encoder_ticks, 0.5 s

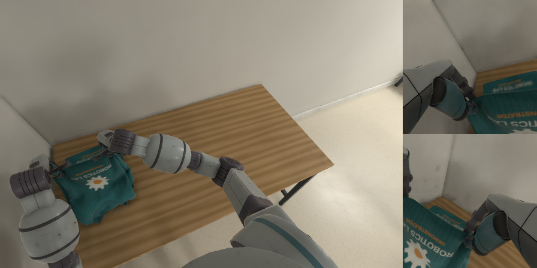R joints 53 22 -44 105 22 -82 52, 740 8 256, 12 20 -97, 99 1 12, 0, tips 20 48 152, 31 67 154, 5 66 155. L joints 39 12 -8 107 5 -91 22, 759 218 260, 14 -6 -99, -97 -21 -13, 2, tips 24 -44 154, 31 -67 155, 6 -67 154. Torso joints 559. Base. Camera 107 -27 1080, 47 -37 -81, -58 -81 3
2654,2301,1546,3243,2298,1115,2643,0,20,48,152,31,67,154,5,66,155,2491,2182,1959,3260,2105,1013,2300,2,24,-44,154,31,-67,155,6,-67,154,559,0,0,2048

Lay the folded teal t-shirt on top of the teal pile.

2672,2283,1540,3121,2337,1183,2599,0,26,78,139,29,47,145,7,54,148,2532,2204,1918,3133,2150,1077,2318,0,25,-80,138,29,-43,144,7,-58,149,559,0,0,2048
